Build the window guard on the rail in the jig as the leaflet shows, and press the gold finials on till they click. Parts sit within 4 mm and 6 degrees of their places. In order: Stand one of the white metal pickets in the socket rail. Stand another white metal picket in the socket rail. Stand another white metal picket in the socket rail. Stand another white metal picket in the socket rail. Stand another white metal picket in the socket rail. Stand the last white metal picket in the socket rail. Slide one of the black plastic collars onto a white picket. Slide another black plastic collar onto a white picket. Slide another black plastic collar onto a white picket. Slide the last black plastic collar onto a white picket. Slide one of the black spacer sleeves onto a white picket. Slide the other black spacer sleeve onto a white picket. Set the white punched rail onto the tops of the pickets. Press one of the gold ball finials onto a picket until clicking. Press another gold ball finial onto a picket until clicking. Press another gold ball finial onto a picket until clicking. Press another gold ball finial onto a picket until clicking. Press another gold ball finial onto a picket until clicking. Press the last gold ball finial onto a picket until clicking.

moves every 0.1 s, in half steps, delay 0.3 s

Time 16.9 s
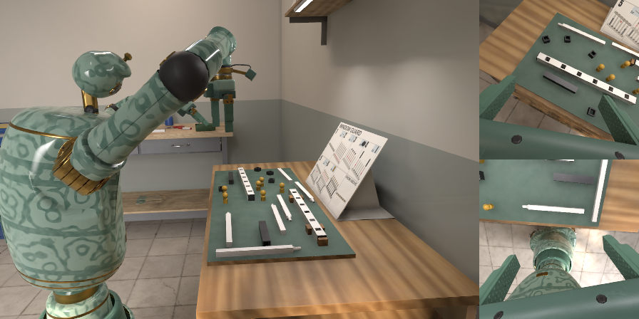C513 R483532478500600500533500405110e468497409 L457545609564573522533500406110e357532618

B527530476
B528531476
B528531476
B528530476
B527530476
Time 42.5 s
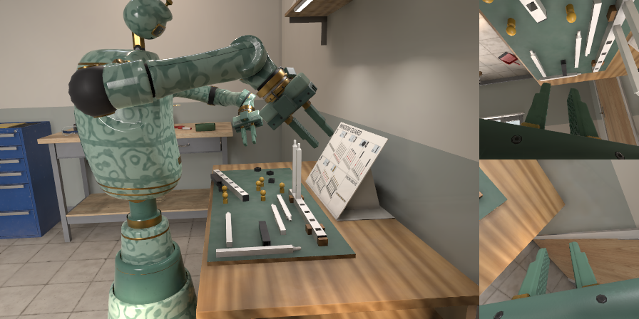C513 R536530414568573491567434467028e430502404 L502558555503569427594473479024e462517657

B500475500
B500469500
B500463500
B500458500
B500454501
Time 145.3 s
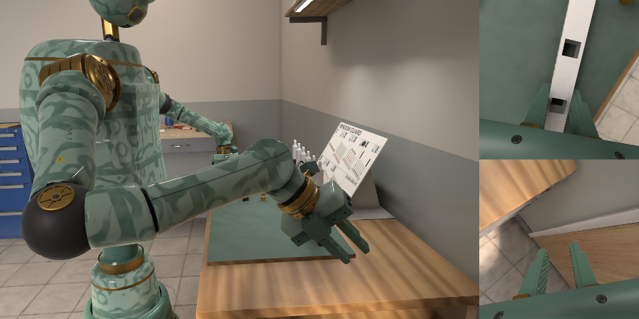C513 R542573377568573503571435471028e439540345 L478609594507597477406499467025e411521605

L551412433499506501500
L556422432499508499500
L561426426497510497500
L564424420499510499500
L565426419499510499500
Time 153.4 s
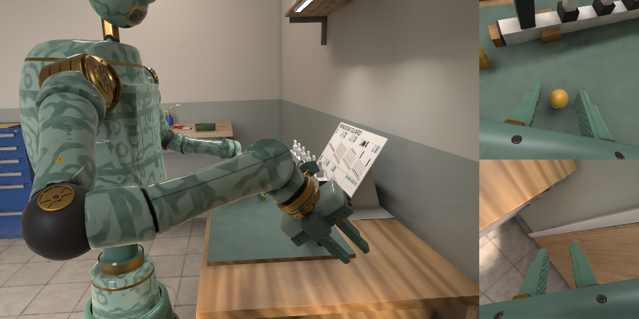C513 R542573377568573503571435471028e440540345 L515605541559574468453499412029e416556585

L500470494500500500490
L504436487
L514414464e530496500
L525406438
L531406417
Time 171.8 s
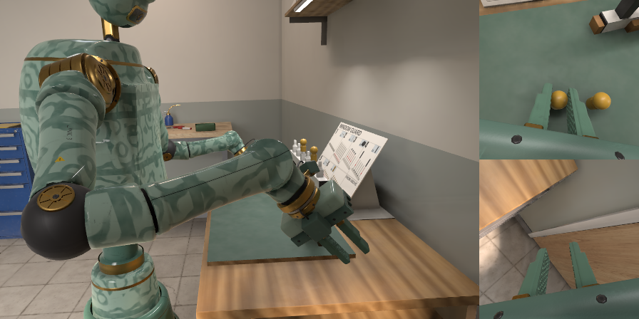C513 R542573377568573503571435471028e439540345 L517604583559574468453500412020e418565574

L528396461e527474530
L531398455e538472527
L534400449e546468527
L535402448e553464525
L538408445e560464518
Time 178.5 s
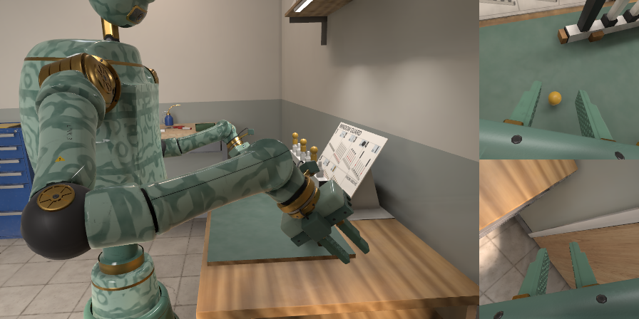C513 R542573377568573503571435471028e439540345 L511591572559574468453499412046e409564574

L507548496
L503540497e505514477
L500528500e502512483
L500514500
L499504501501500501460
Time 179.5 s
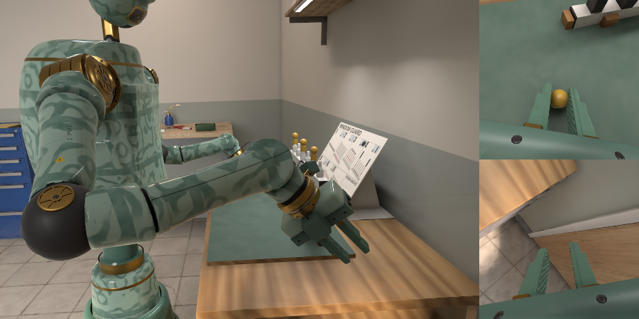C513 R542573377568573503571435471028e440540345 L513605571559574468453500412020e411568568

L497436492
L495406473e494482527
L490392455500500500500e497480530
L489388441e504476534
L492392432e517472538
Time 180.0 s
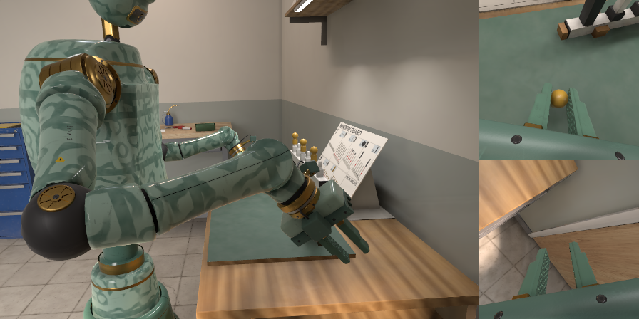C513 R542573377568573503571435471028e440540345 L512595569559574469453500412020e410567571

L506396429e544468541
L524402427e574464538
L550410429e603462528
L570418431e622464507
L586432438e628470483
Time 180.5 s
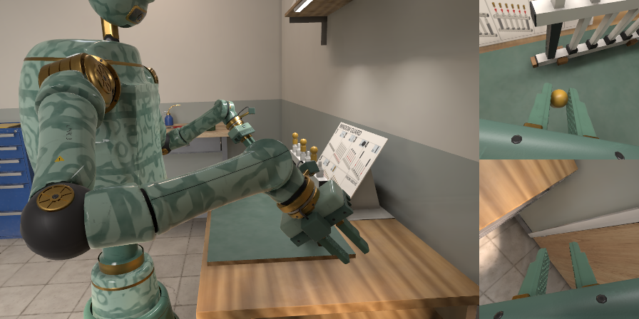C513 R542573377568573503571435471028e439540345 L512566552559574469454500411020e415560580

L597440440e626472462
L599452444e613476449
L589466449e592480446
L565490462e556492454
L537508477e524504468
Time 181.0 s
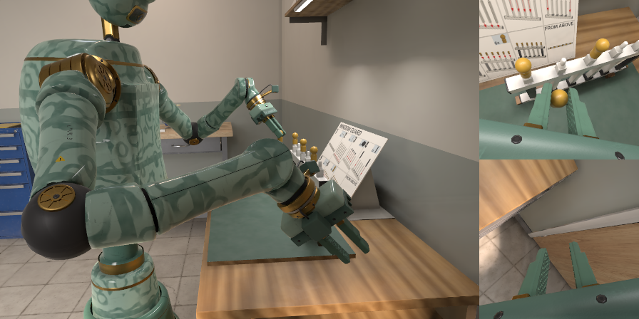C513 R542573377568573503571435471028e440540345 L533548535558575468453500412020e447550580

L517510491
hold
hold
hold
L499506499499500499500
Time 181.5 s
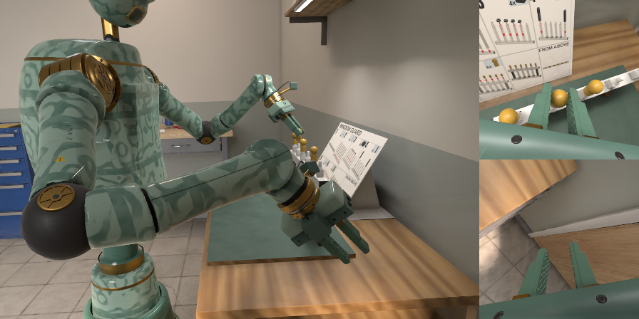C513 R542573377568573503571435471028e439540345 L546547528559574468453500412020e460548570

L500512500
L500514500499500499500
L500516500
L499516501
L499514501
L499508499
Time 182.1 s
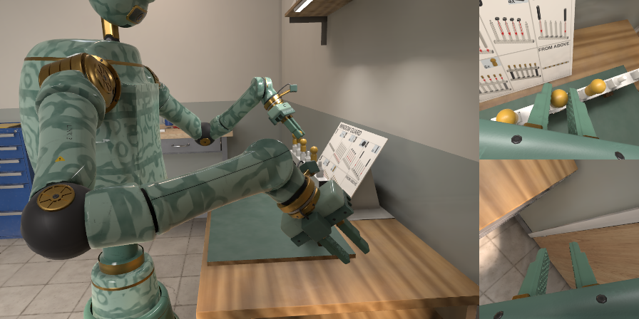C513 R542573377568573503571435471028e439540345 L546549528559574468453499412020e459550569

hold
hold
L499500501
hold
L499502501
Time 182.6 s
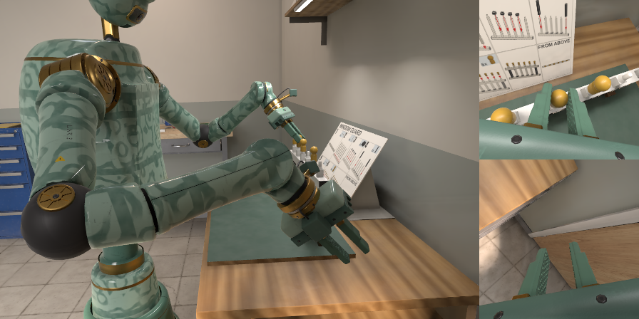C513 R542573377568573503571435471028e439540345 L546552528560574468453499412020e458551569

L500504500
L501508499
L501512499
L503516500
L504518498
L503518500
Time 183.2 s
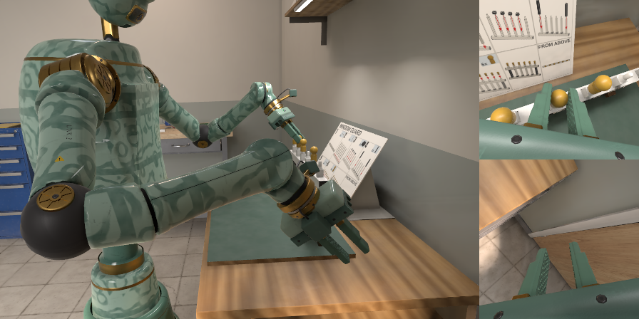C513 R542573377568573503571435471028e439540345 L546552528560573468453499412020e457552569

hold
L499510501
L497502503
L499498501
L500494500
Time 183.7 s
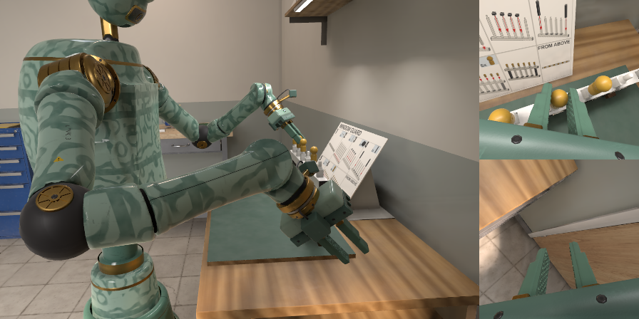C513 R542573377568573503571435471028e439540345 L546553528561572467453499412020e457552569

hold
hold
hold
hold
L499502501
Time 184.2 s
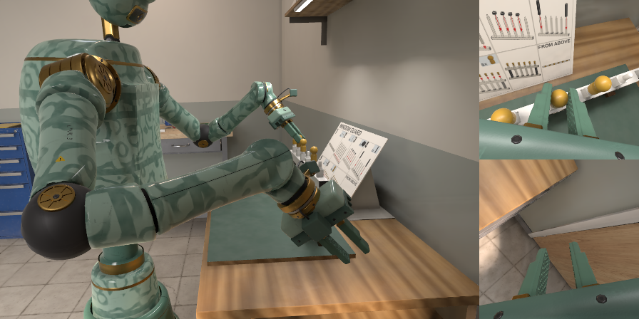C513 R542573377568573503571435471028e439540345 L546552528559574468453499412020e458551569

L499506501500500500516
hold
hold
hold
L497494500
L487470502
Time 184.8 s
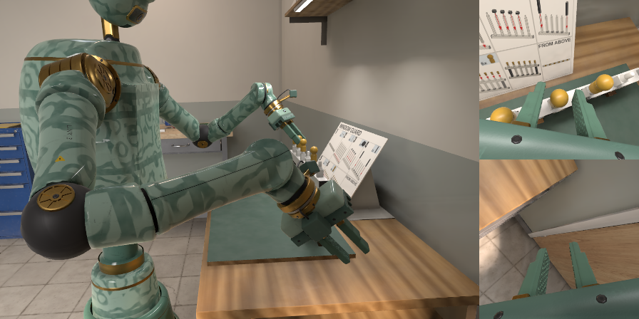C513 R542573377568573503571435471028e439540345 L546553528559574468453499412036e457552569

L472448507e504482520
L442448506500504500500e487484534
L415466503500508500500e463488548
L397504505501516501500e431504551
L390540509503524503510e404520544
L394566514502528504500e388532532
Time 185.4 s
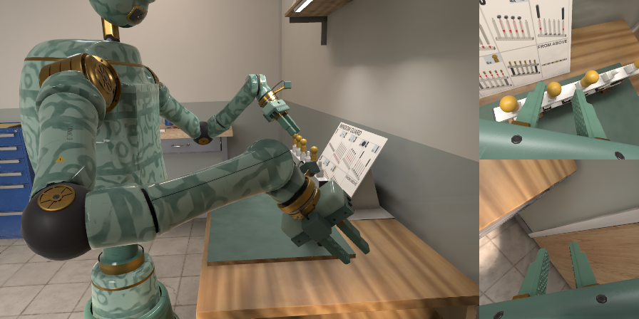C513 R542573377568573503571435471028e440540345 L539544529559573467452499412036e456549574

L399578518502530504500e379534518
L403582519500530503500e377534503
L403586519501530501500e374532489
L404588520500530500500e375528476
L406588522499528501500e381520466
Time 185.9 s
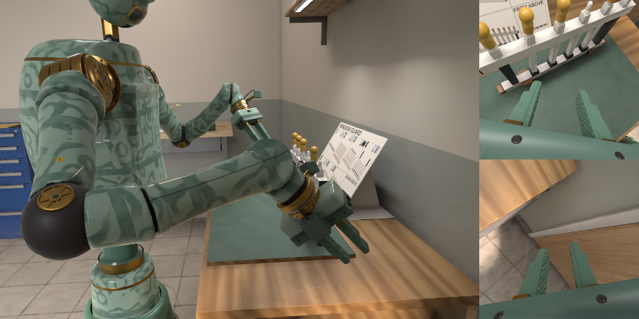C513 R542573377568573503571435471028e439540345 L512555532551574457435500424046e431554584

L410590520499524501500e390516457
L416590517500518500500e401512448
L441578511501510501500e432512450
L466562504501504501500
L486536500
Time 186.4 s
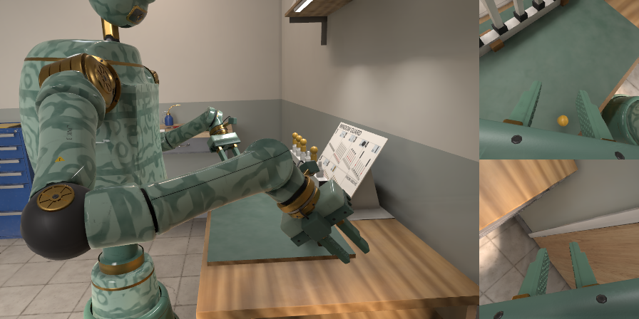C513 R542573377568573503571435471028e439540345 L487578538539574444418500443046e398562576

L496512502
hold
hold
L503520494
L505540488
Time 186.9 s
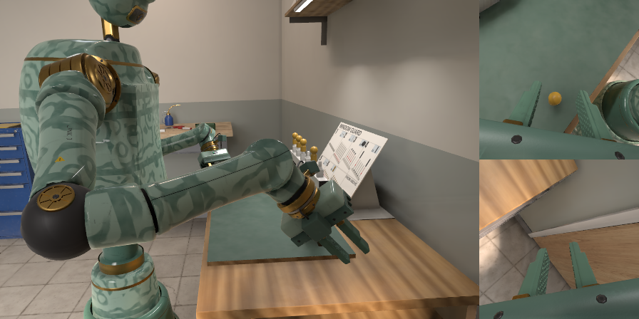C513 R542573377568573503571435471028e440540345 L478591539536574443416500447046e387564567

L505550488e504520466
L504548493e506518467
L503538497e505512474
L500526500e502508483
L499516501e501504490
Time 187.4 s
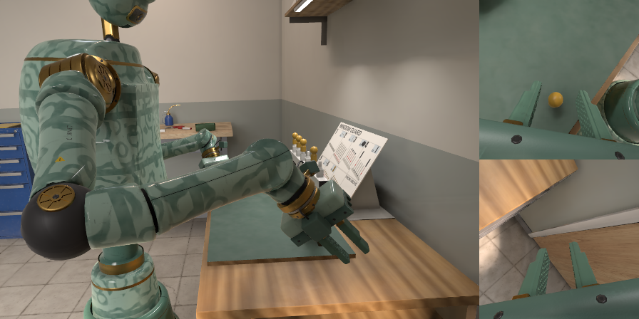C513 R542573377568573503571435471028e440540345 L479600537536574443415500447046e388568561

L500506500500500500460
L500500500500500500460
L500500500500500500460
L499500501500500500480
L500494500
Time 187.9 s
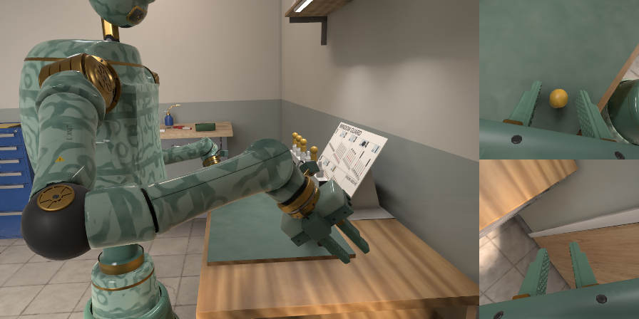C513 R542573377568573503571435471028e440540345 L479605537536574443415500447045e388569558

L500468497
L505438491
L522418471e532492538
L538410448e561500538
L551414430e586504531
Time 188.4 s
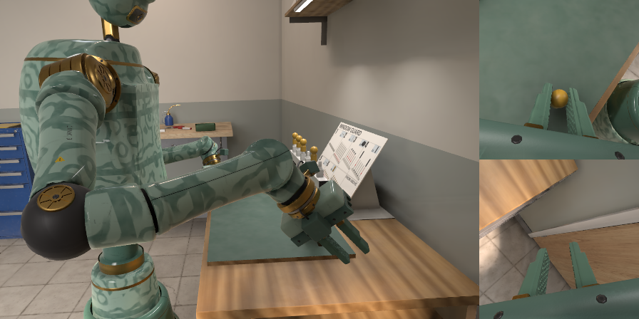C513 R542573377568573503571435471028e440540345 L480602537536574443416500447020e388568560

L559424419e605508519
L561430414e618508503
L562434413e624504490
L563434411e629498476
L566436411e630490463
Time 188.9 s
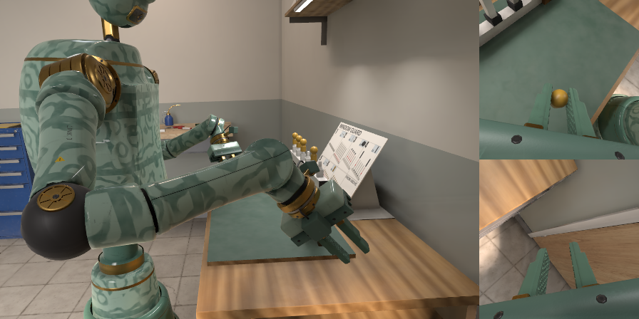C513 R542573377568573503571435471028e440540345 L490580522535574443415500447020e407568569

L565436410e629482453
L563434411e620474445
L562434413e611468437
L563434411e604460430
L565436410e596452423
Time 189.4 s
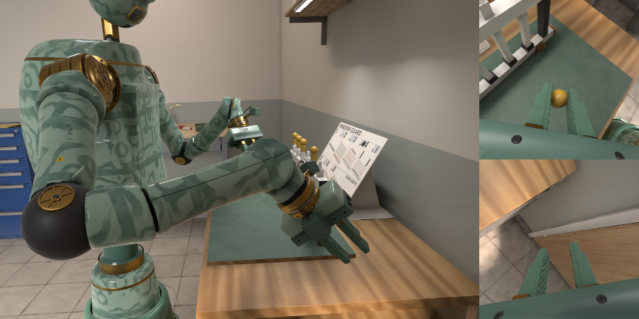C513 R542573377568573503571435471028e440540345 L508563498535574443415499447020e441566562

L569438411e584448419
L575446420e571446418
L582456429e558444423
L586484457e536458441
L583510482e520474458
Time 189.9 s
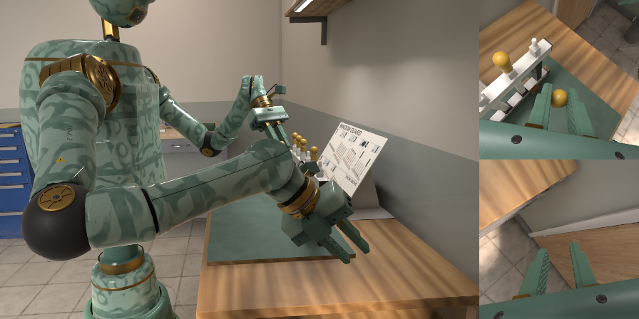C513 R542573377568573503571435471028e440540345 L525546474535575443415499447020e469554543

L556528492
L530534495
L510522495
hold
L500502500
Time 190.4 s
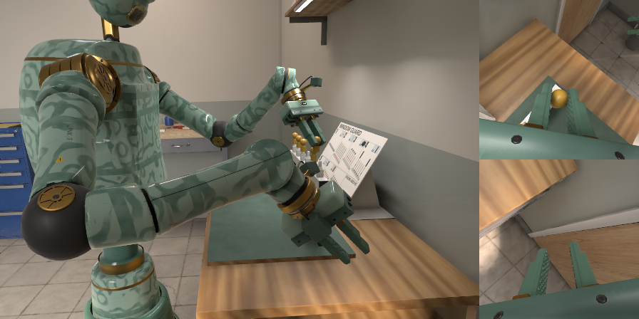C513 R542573377568573503571435471028e439540345 L546544464535574443415499447020e478544529

hold
hold
L500506500
L500512500499500499500
L500516500
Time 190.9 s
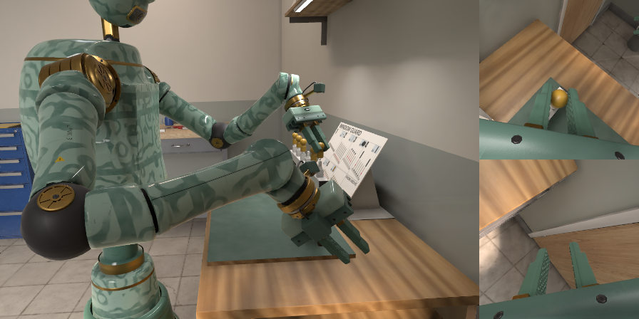C513 R542573377568573503571435471028e439540345 L548547463536574443415500447020e478545529

L501516501
L499516501
L499514501
L500508500
L500502500
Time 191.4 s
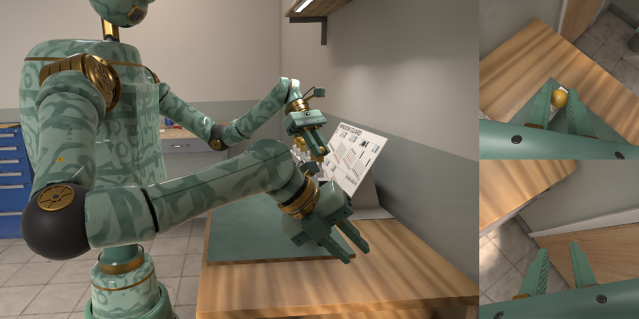C513 R542573377568573503571435471028e439540345 L548550463536573442415500447020e476547529

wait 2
L497502500
L499504499
L500508500
L501512499
L501516499
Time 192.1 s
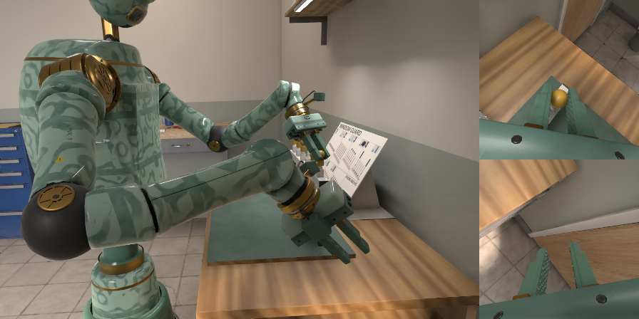C513 R542573377568573503571435471028e439540345 L548552463536573442415500447020e475548529

L501520499
L501520499
L501518499
L501510501
L499502504
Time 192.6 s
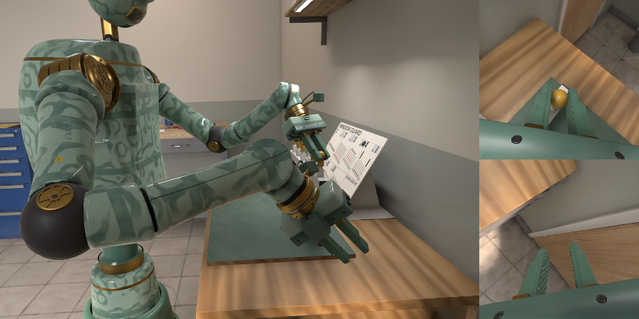C513 R542573377568573503571435471028e439540345 L548552463537572442415500447020e475548529

L497498503
L499496501
hold
hold
hold
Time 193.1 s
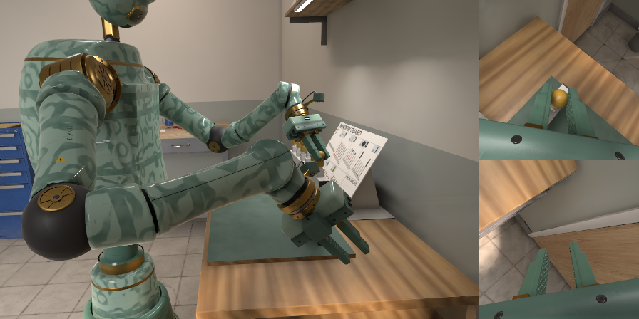C513 R542573377568573503571435471028e440540345 L548552463536573442415500447020e475548529

hold
L497496500
hold
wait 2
L499502501
L499506501500500500516
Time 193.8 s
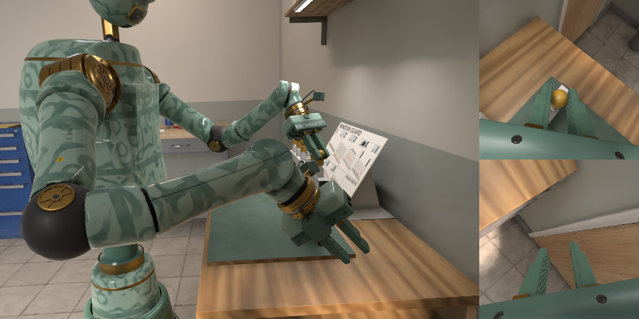C513 R542573377568573503571435471028e439540345 L548552463536573442415500447020e476548529

hold
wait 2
L499496501
L492470509
L484440520
L468436546e508490532
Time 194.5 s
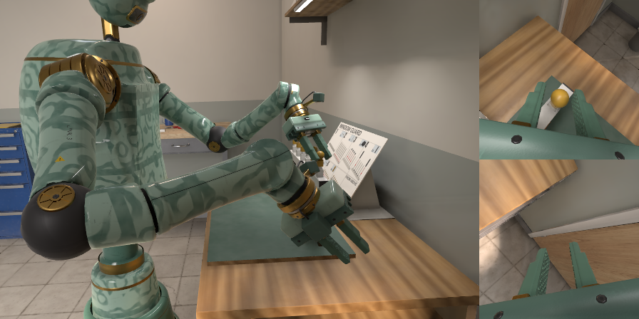C513 R542573377568573503571435471028e439540345 L548553463536573442415500447036e475548529

L450452568501498501500e493504554
L436486586501494501500e471524575
L428520594501492501510e448540585
L426542597500488503500e429548587
L426552597502482504500e415548582
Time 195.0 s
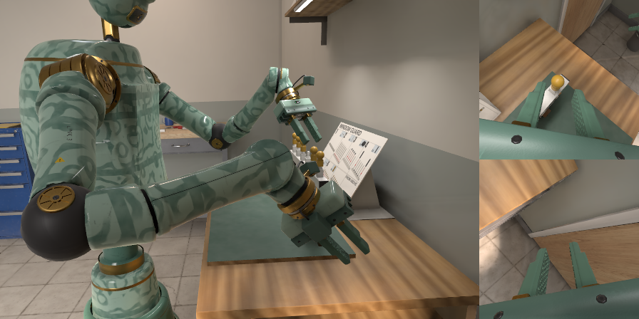C513 R542573377568573503571435471028e440540345 L541541473537573443416501446036e476547537

L428556594503482503500e405544575
L428556594501482501500e393538570
L427556596501480501500e383532563
L428554597501480501500e372526553
L427554596501482501500e363520539
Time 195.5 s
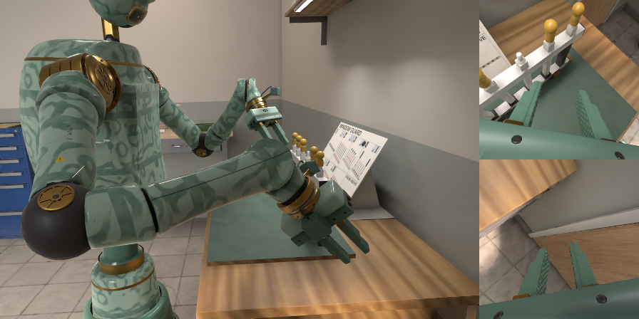C513 R542573377568573503571435471028e439540345 L520552501545574450425500434046e450561563

L426556597501482501500e355514523
L427556596501480501500e352508504
L427556596501480501500e352502485
L427556596501480501500e359496467
L428556597500482500500e372492455
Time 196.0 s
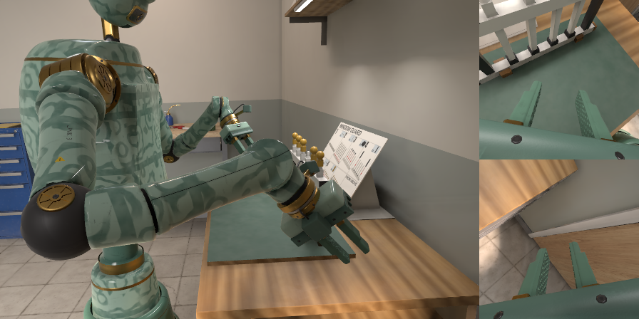C513 R542573377568573503571435471028e439540345 L502565525552574457437500423046e420566571

L428560594500486500500e389488449
L434564589501488501500e412486451
L454562564e446492458
L474554536e475502465
L488532516e491504481
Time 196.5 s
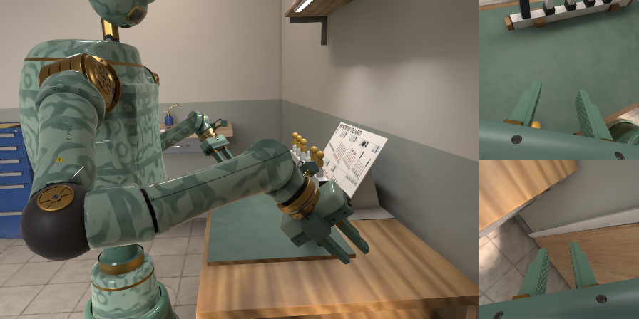C513 R542573377568573503571435471028e439540345 L483580550558574466450499413046e384565562

L495512506500498500500e494500492
hold
hold
hold
hold
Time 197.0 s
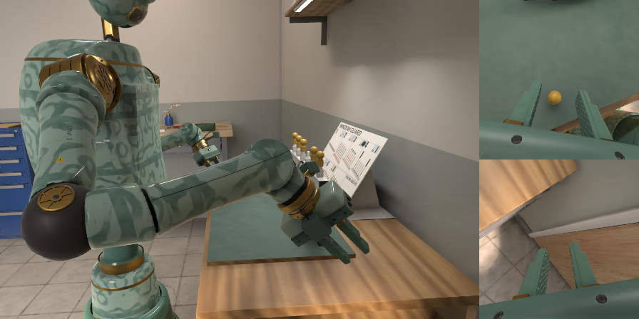C513 R542573377568573503571435471028e440540345 L477591559559574468453500412046e377564555

L501500499
hold
hold
L500500500
hold
hold
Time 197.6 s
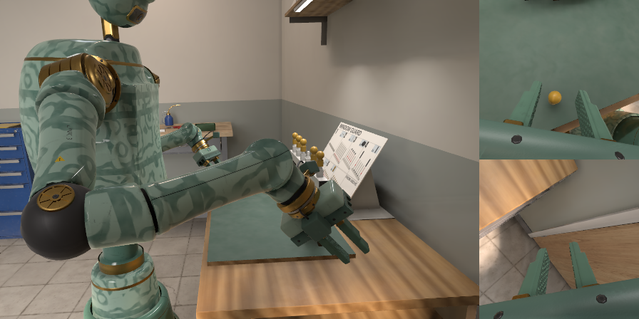C513 R542573377568573503571435471028e439540345 L477591559559574468453500412046e377564555

L506520497
L511540494
L511548494
L507548496e513516471
L504538498e511512477
L500528500e507508484
L497516500
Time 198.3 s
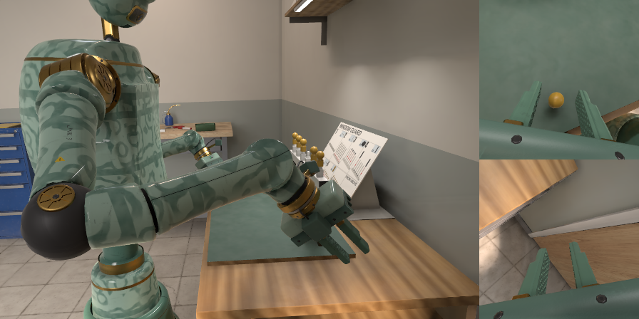C513 R542573377568573503571435471028e439540345 L479600558559574468453499412046e379567551

L500504500500500500460
L500500500500500500460
L500500500500500500471
hold
L500496500
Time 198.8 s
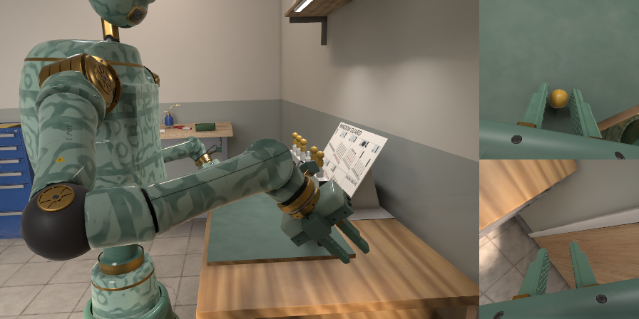C513 R542573377568573503571435471028e440540345 L479605558559574468453500412021e380569548

L503470497
L508438491
L526418475e521496539
L548408457e548504545
L562408446e571508553
L566414441e590508553
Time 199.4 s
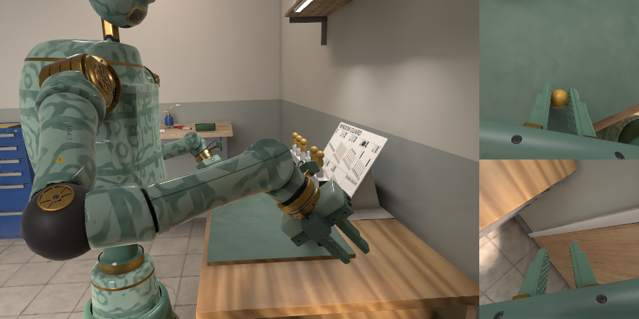C513 R542573377568573503571435471028e440540345 L480598557559574468453500411020e380568551

L567418440e607504553
L569420438e622496548
L571422435e631488538
L573426434e638480522
L575432431e639476501
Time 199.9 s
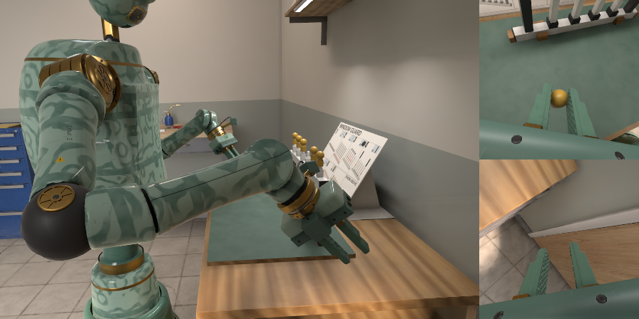C513 R542573377568573503571435471028e440540345 L496574543559574468453500412020e401569565

L578436425e638474481
L579444424e627472460
L584452422e617472445
L586458419e605470431
L586462419e592468425
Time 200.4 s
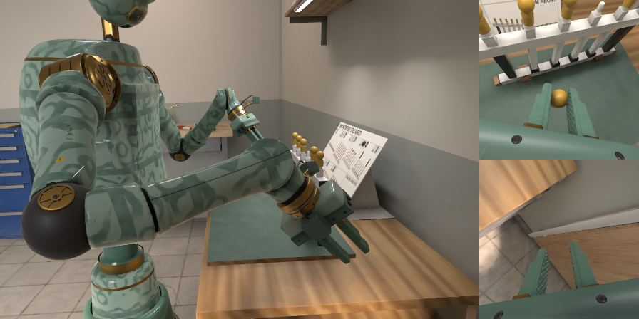C513 R542573377568573503571435471028e440540345 L516555524559575469453500412020e438564568

L581472422e572468425
L574484430e556474432
L551502452
L529516472
L511514488
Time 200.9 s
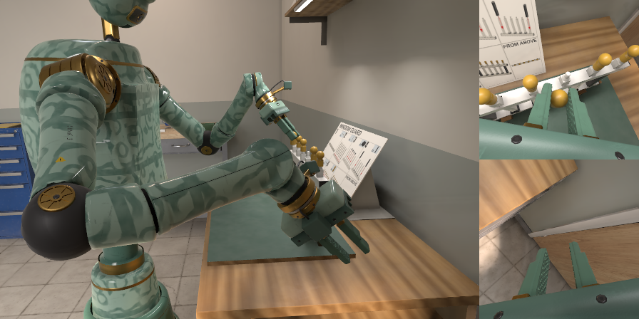C513 R542573377568573503571435471028e440540345 L539545503558575469453500412020e466554551

L501506496
L499502499500500500500
hold
hold
hold
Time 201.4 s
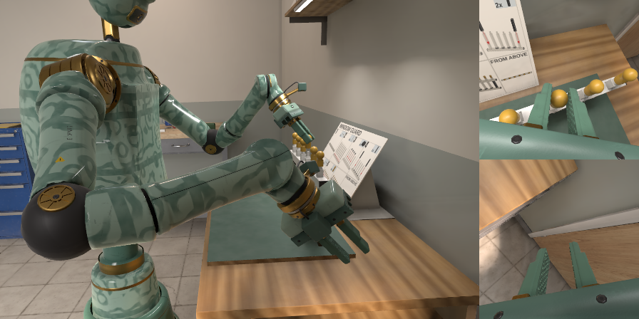C513 R542573377568573503571435471028e440540345 L547547496559574468453500412020e469553544

L500504500
L500510500499500499500
L500514500
L500516500
L499516499
L499514501
